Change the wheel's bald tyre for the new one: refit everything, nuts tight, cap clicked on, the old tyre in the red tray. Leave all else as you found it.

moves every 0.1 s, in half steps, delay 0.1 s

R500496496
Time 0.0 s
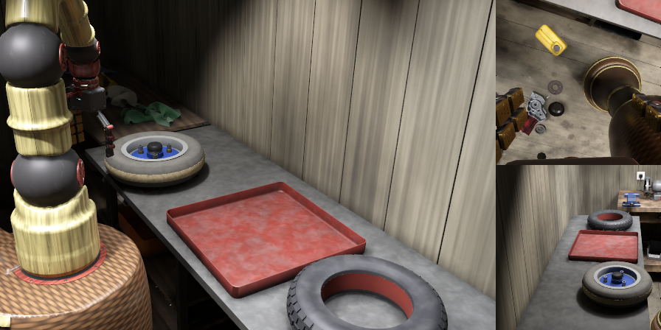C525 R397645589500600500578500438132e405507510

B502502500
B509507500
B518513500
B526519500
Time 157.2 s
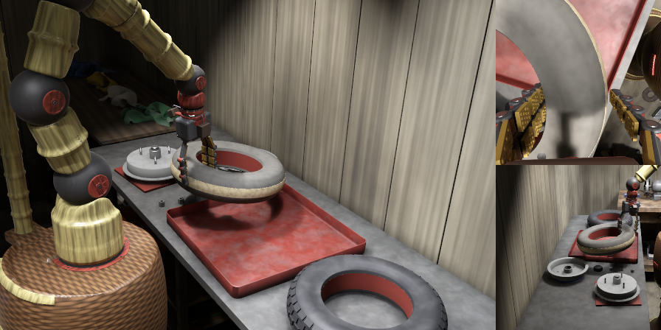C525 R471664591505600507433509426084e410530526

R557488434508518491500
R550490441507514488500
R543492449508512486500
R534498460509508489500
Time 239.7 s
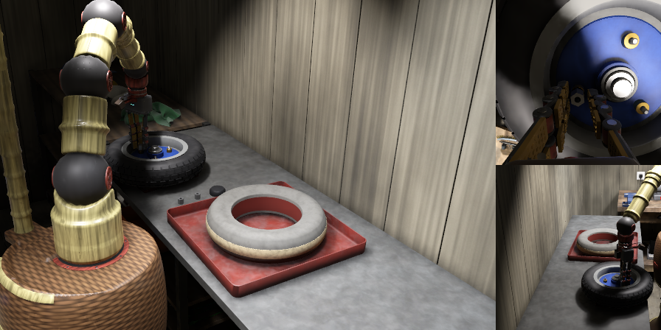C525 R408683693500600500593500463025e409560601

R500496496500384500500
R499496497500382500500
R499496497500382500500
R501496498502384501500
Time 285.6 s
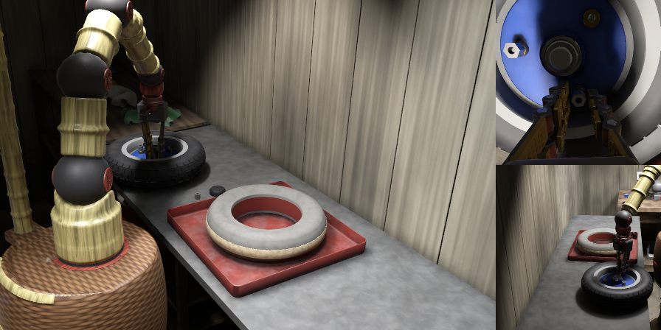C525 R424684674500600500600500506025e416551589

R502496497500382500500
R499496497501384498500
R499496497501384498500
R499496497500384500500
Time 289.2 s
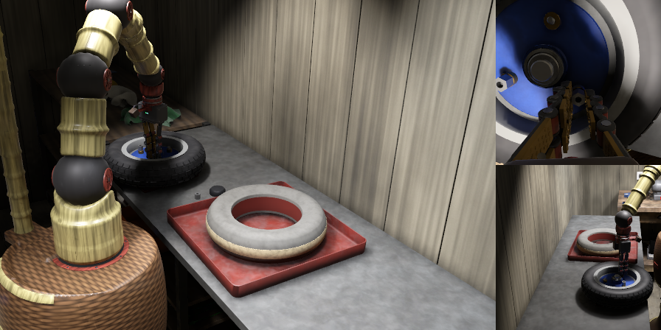C525 R424684673500600500566500425016e416551589

R501496498500616500500
R501496498500616500500
R501496498500618500500
R501496498500618500500
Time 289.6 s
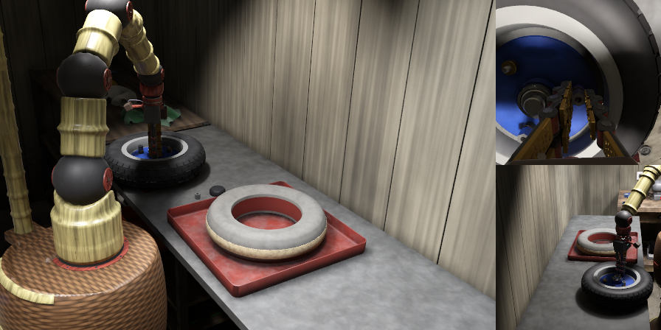C525 R424684674500600500484500401016e416551589

R501496498500616500500
R501496498500616500500
R499496497500610500510
R499496497500568500509
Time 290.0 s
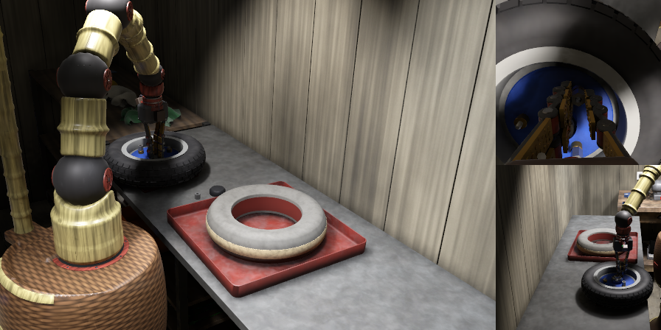C525 R424684674500600500415500447016e416551589

R499496497500524500500
hold
hold
hold
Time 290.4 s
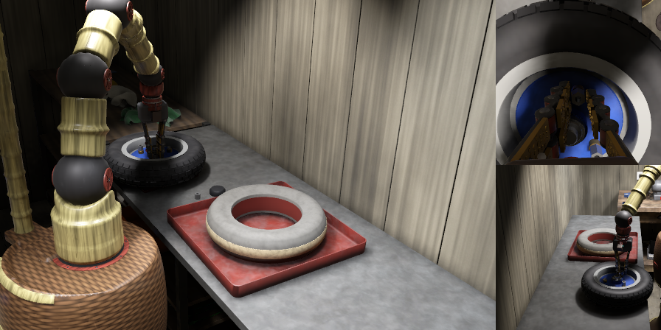C525 R424684674500600500410500456026e416551589

R502496497502492501500
R502496497502452501500
R500496496500408500500
R499496497500388500500
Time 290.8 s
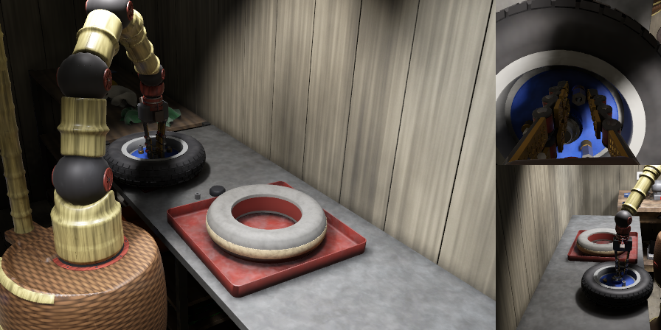C525 R424684674500600500431500428025e416551589

R499496497500384500500
R499496497500382500500
R501496498500382500500
R502496497500384500500
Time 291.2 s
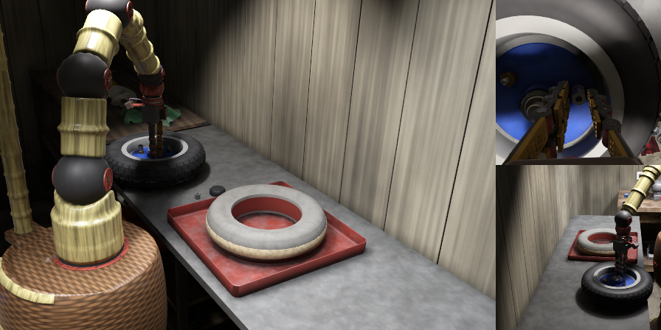C525 R424684674500600500511500401025e416551589

R500496496502384501500
R500496496502384501500
R500496496501384498500
R501496498501384498500
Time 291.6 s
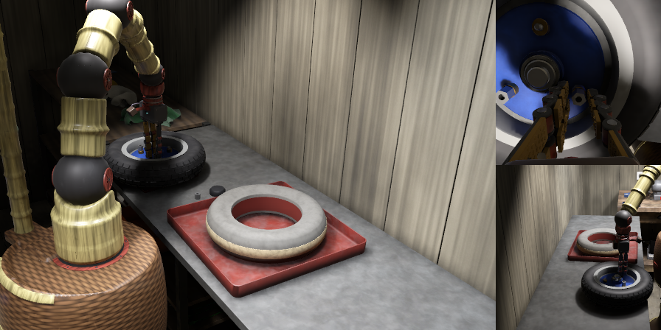C525 R424684673500600500583500444025e416551589

R501496498500382500500
R501496498500382500500
R499496497500384500500
R499496497500384500500
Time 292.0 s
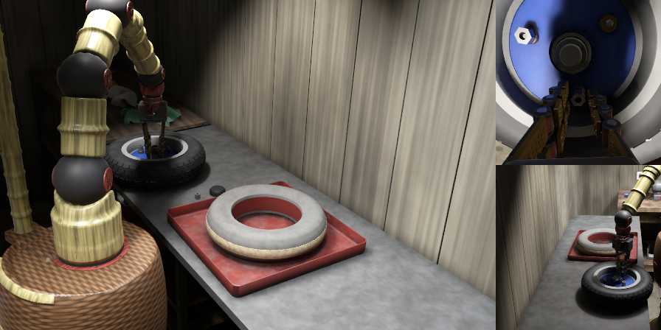C525 R424684674500600500596500528025e416551589

R500496496500384500500
R500496496502384501500
R499496497502384501500
R501496498501382498500
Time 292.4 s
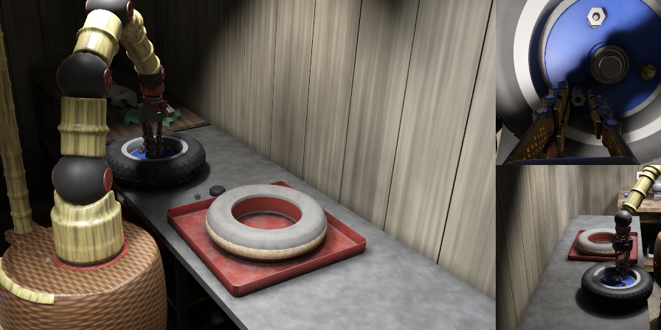C525 R424684674499600500541500591025e416551589

R501498498501382498500
R501498498500384500500
R504496498500384500500
R503494499502384501500
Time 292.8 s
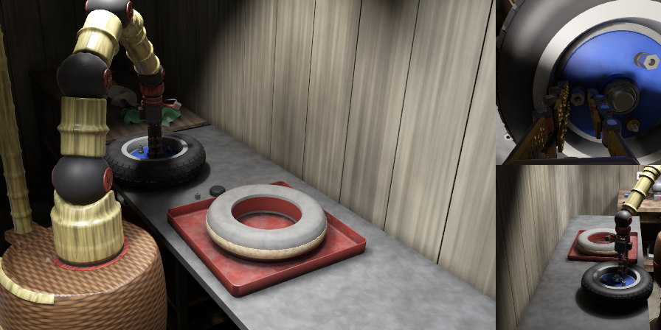C525 R425684674500600500456500590025e416552589

R500496500502392501475
R500496500500432500500
R501496498500474500500
hold
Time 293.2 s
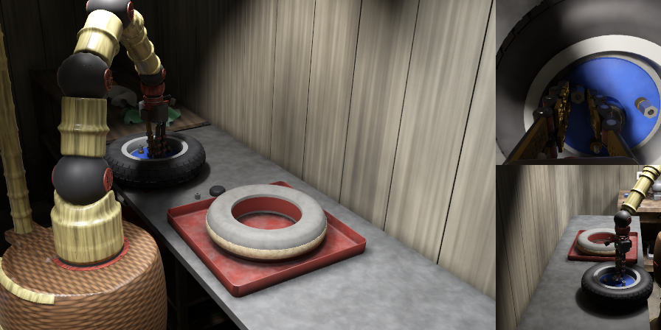C525 R425684674500600500417500556020e416552589

hold
hold
hold
hold
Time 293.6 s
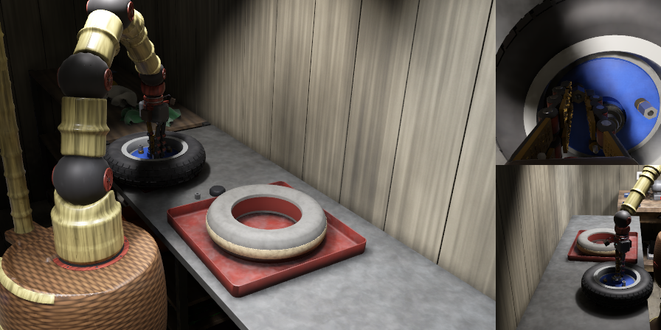C525 R425684674500600500417500556016e416552589

hold
hold
R500496496500544500500
R500496496500588500500
R501496494500606500500
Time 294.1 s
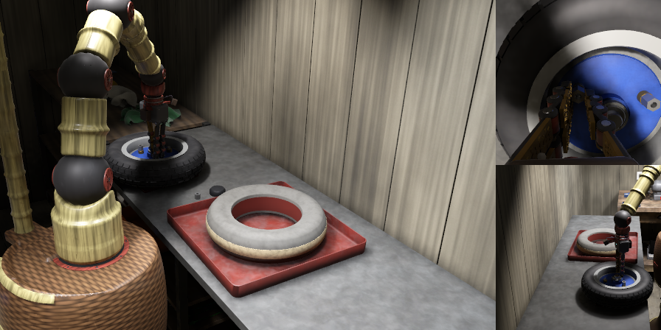C525 R425684674500600500438500579016e416552589

R500496496500608500500
R499496495500608500500
R499496495500606500500
R499496495500606500500
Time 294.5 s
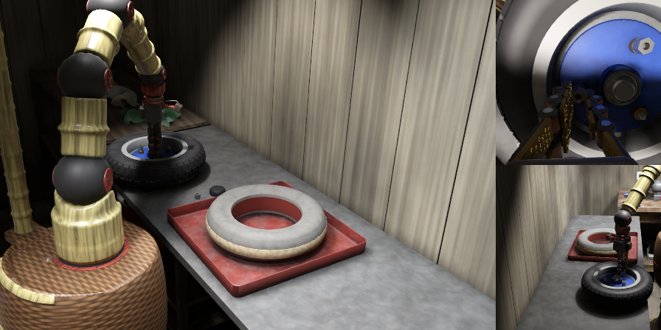C525 R425684673500600500514500599016e416551589

R498496496500606500500
R496496495500606500500
R496496495500606500500
R497496498499606502500
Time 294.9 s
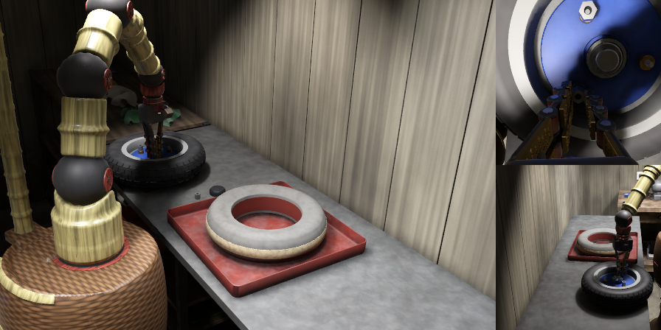C525 R425684673500600500580500560016e416551588

R497496498501606503500
R497496498502608501500
R496496500502608501500
R496496500502606501500
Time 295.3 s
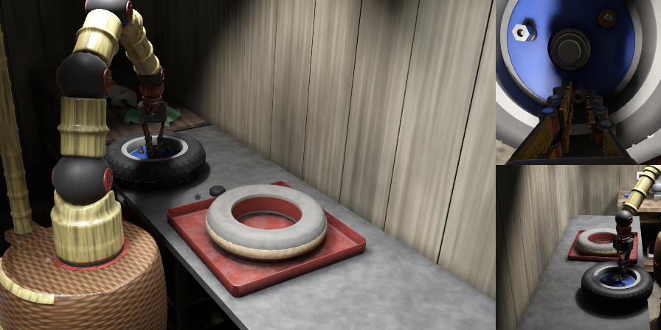C525 R424684672500600500599500484016e415551588

R497496501502606501500
R497496501500606500500
R499496502500606500500
R499496502502606501500
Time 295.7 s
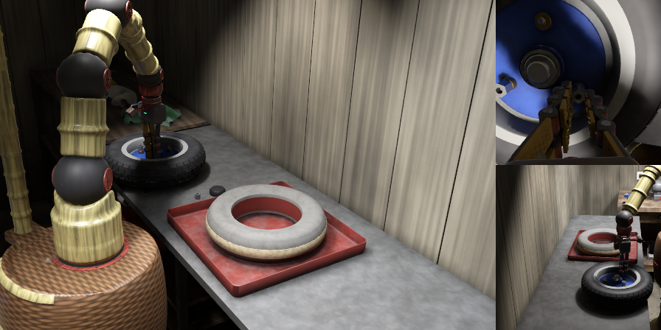C525 R423684673500600499558499419016e415551589

R499496502502604501500
R499496502502586501500
R500496500502566501500
R500496500500558500500
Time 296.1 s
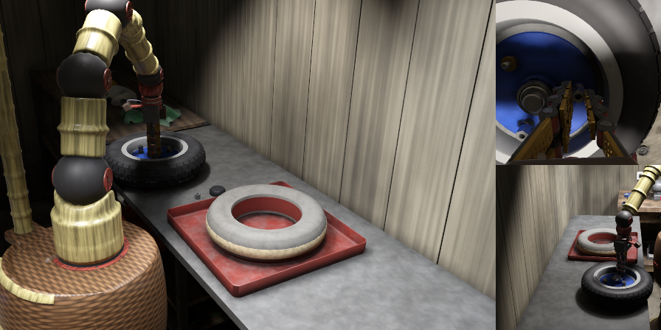C525 R423684674500600500498500400016e415551589

R500496500500552500500
R501496498502532501500
R501496498502514501500
hold
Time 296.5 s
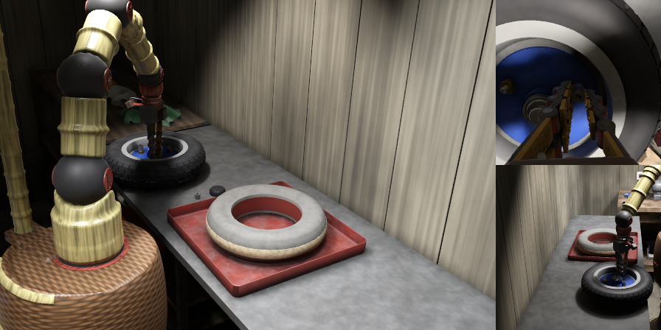C525 R423684674499600500473500404016e415551589

hold
R501496498501500498510
hold
hold
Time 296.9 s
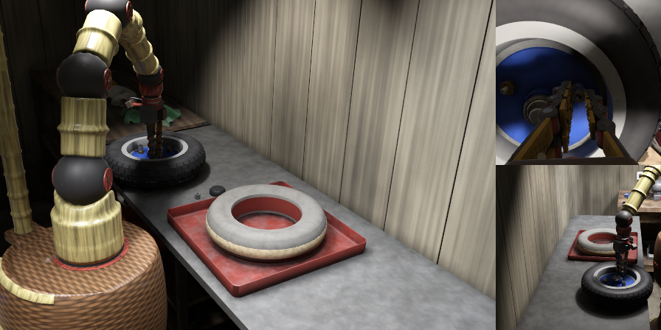C525 R423684674500600500473500404016e415551589

R501496498500502500500
hold
hold
hold
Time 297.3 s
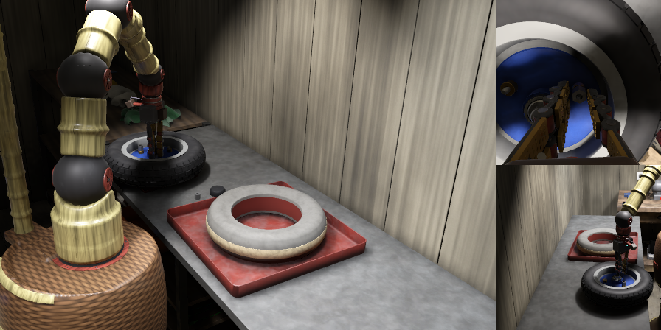C525 R423684674500600500473500404026e415552589

hold
hold
hold
R499480497
R500462496500500500506
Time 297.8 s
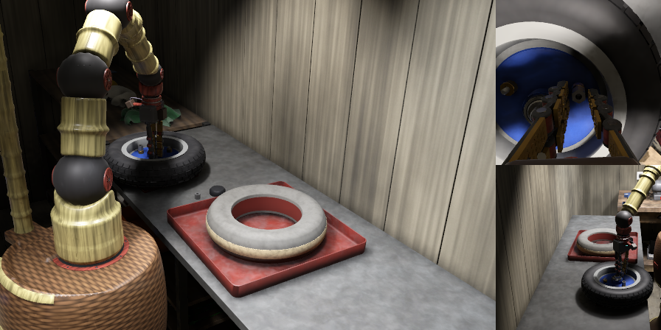C525 R423684674500600500473500404026e415551589

R504448493
R510450487500496500500
R526464476500484500500
R543484463500470500500
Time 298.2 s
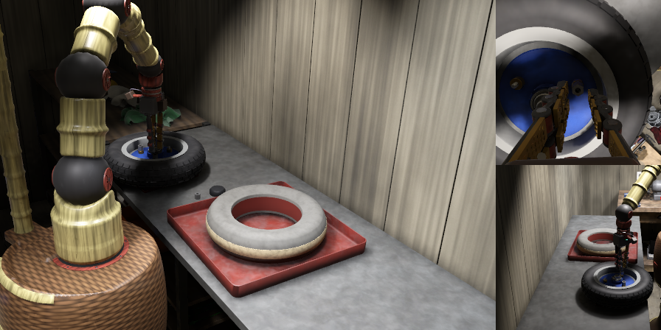C525 R425674673500600500475500403031e416547583

R563496450500452500500
R575498438500438500500
R578496433500426500500
R578496433500420500500
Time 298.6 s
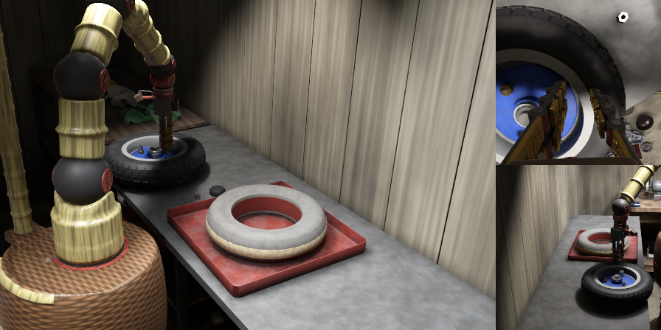C525 R439674661499600500514500401032e421543575

R574496440499422497500
R566500444499428497500
R554504453498438499500
R544510461498450499500
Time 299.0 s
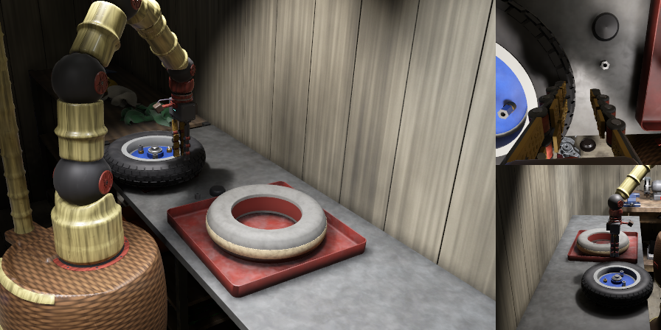C525 R454674649499600501564501423032e426541569

R535518472499458497500
R527526474501462498500
R519536481500464500500
R513546487500464500500
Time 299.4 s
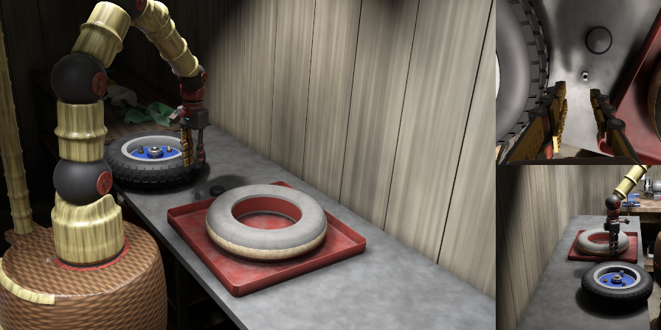C525 R461679643499600500585501447032e429543569

R507558492501462498500
R503564495501462498500
R502554497501474498500
R501536498500488500500
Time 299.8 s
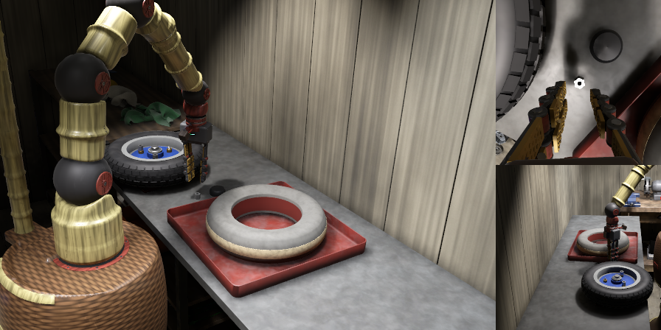C525 R462693642499600500596500472032e432548576

R499514497
R499504495
hold
hold
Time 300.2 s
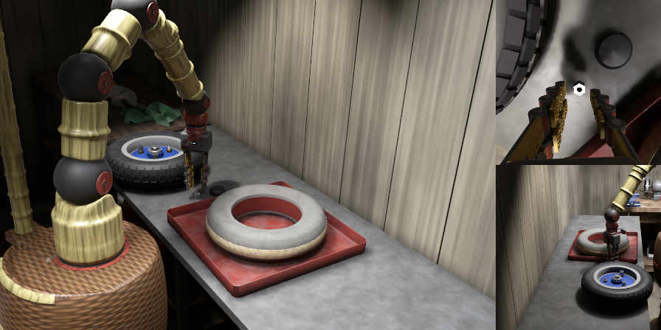C525 R462696642499600500597501475032e433549577

R501508498
R503520499500498500500
R502526497
R501524498
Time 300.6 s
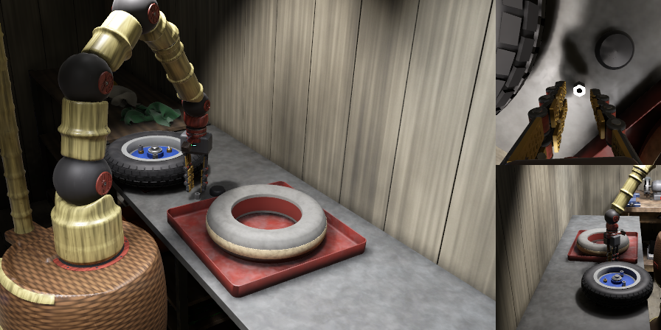C525 R463699642499600500597500476032e434551579

R499522497
R501516498
hold
R500500496
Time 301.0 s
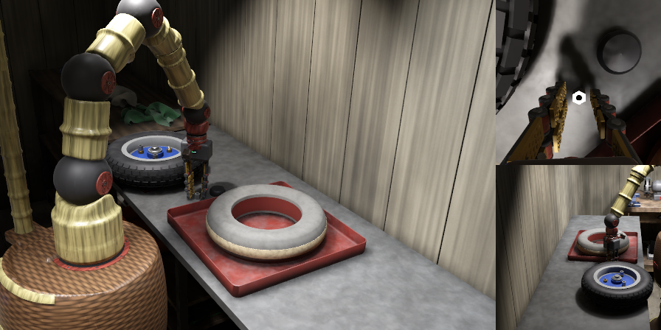C525 R463704642499600500597500476032e435554581

R500498496501500498468
hold
hold
hold
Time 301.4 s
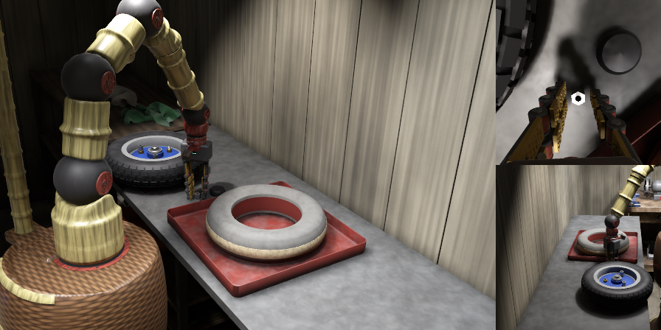C525 R463705642500600500597500476032e435553581

hold
R499496497
hold
hold
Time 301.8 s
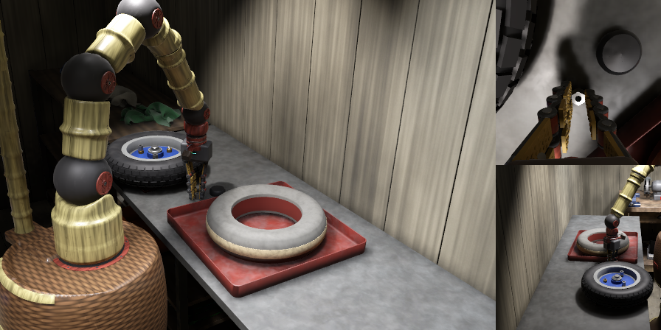C525 R463704642500600500597500476017e435553581

hold
hold
hold
hold
R501478498
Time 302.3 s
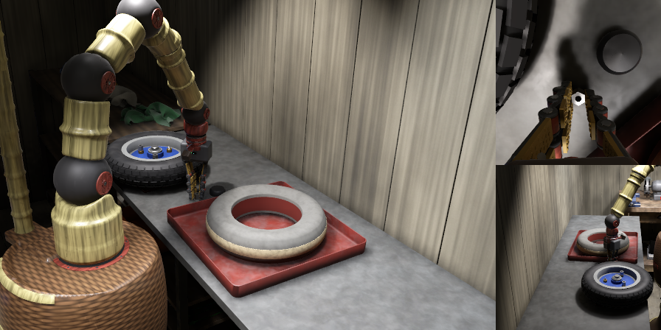C525 R463704642500600500597500476016e435553581

R501454498500498500500
R499426497500486500500
R499410495499470502500
R499406497499450502500
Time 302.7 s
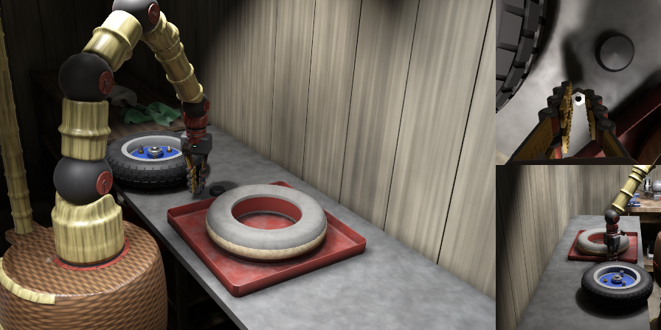C525 R463694642500600500599500483016e432547574

R498414503500434500500
R494428513500432500500
R489442522500436500500
R480460532500436500500
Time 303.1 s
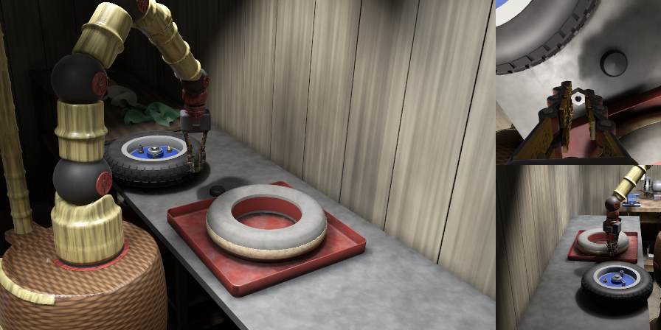C525 R462677644500600500596500529016e428541568

R474472543500430500500
R470482554500420500500
R464492563500410500500
R461496568502404501500
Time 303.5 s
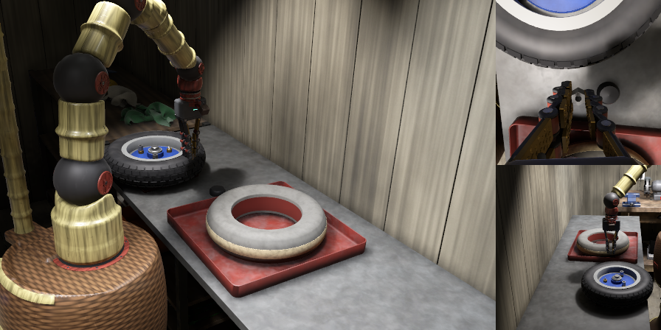C525 R456672655500600500566500575016e426543575

R461496568502400501500
R460496569502398501500
R459494571502398501500
R456496576502398501500
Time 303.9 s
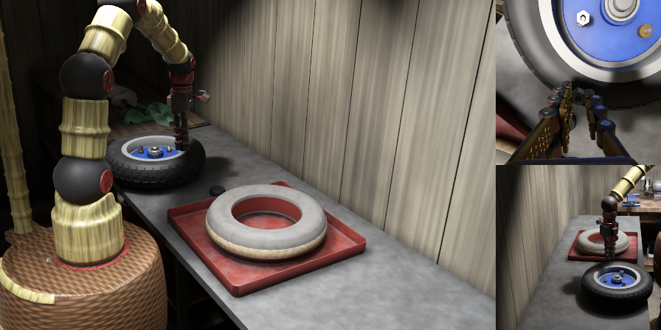C525 R447672671500600499496501600016e424548585

R454496580502400501500
R455496582503406502500
R457496579503418502500
R465496561503446499500
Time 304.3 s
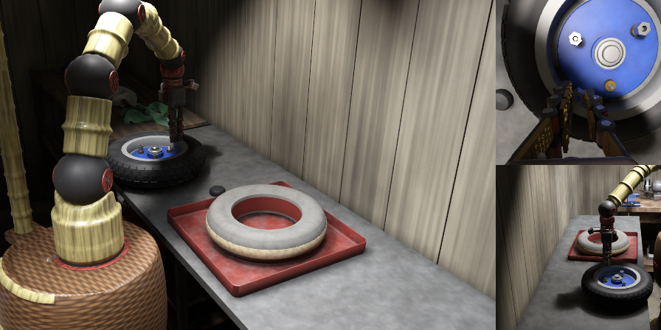C525 R437672689500600499431501573016e421556597

R476496539503474499500
R490494517
R497494501
R500494496502500501500
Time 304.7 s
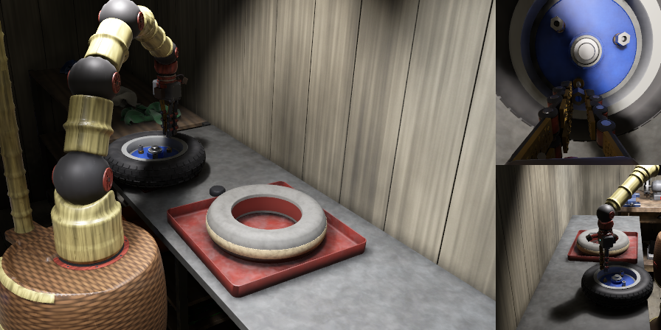C525 R433672697500600500419500559016e420559601

hold
hold
hold
hold
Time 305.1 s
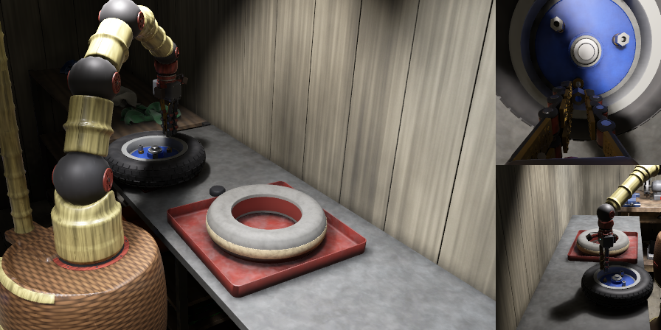C525 R433672697500600500419500559016e420559601

R500498496
R500502496
R500506496
R502508497
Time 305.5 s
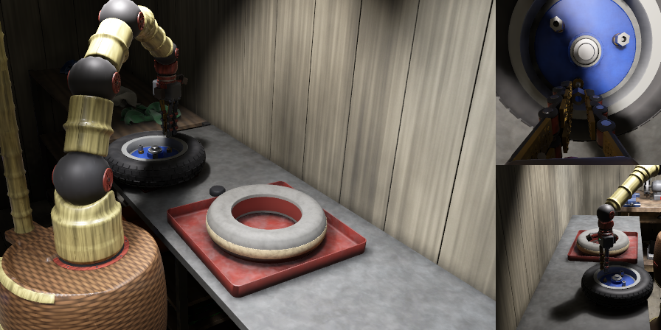C525 R433673697500600500419500559016e420559601

R501508498
R499506497
R500506496
R500506496
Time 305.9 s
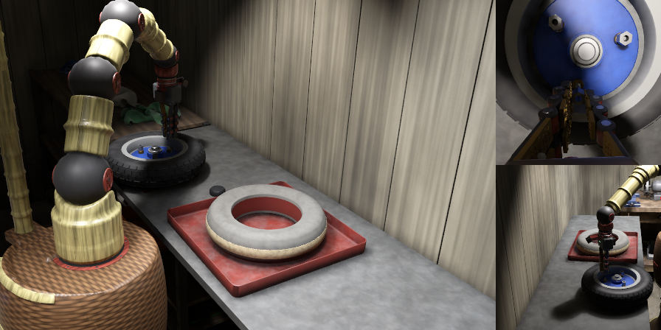C525 R433675697500600500419500559016e420560602

R500508496
R499508497
R499508497
R501506498
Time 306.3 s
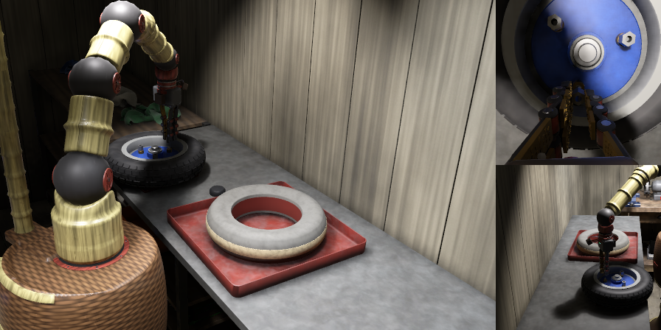C525 R433678697500600500419500559016e420561603

R500506496
R500506496
R499506497
R499508497
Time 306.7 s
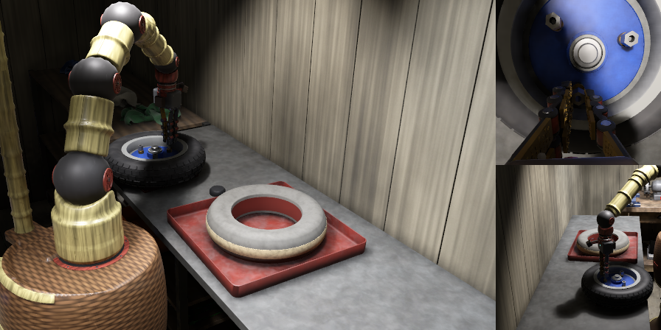C525 R433680697500600500419500559016e420562603

R499508497
R502508497
R502506497
R500508496
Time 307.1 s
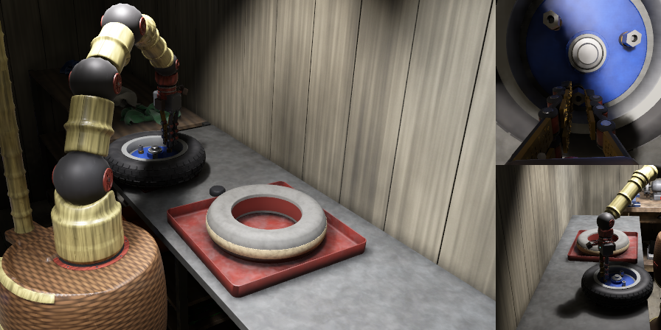C525 R433683697500600500419500559016e420563604

R499504497
hold
hold
R499502497500548500500
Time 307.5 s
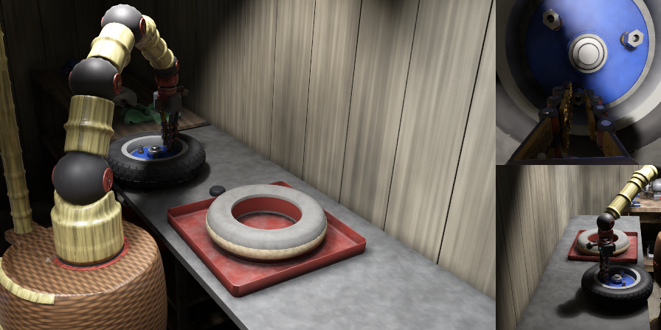C525 R433683697500600500419500559016e420564604

R499498497500596500500
R499498497500616500500
R499498497500618500500
R499498497500618500500
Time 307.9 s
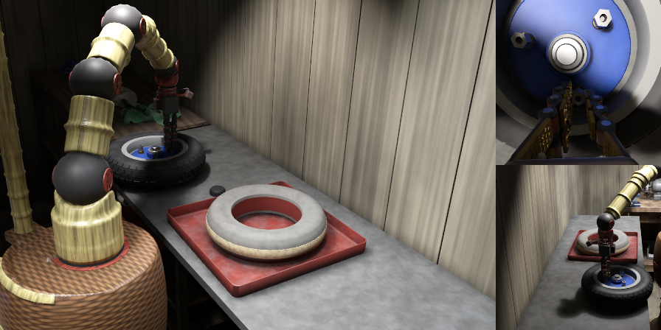C525 R433683697500600500473500596016e420563604

R499498497500618500500
R499498497500618500500
R498498499499618502500
R500498500499618502500
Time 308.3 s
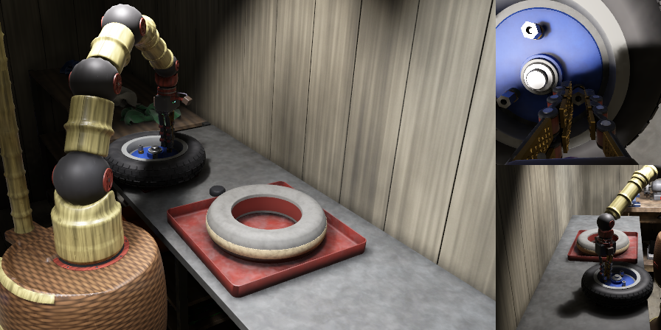C525 R433683697500600500556500583016e420564604

R500498500502618501500
R500498500502618501500
R500498500500618500500
R500498500500618500500
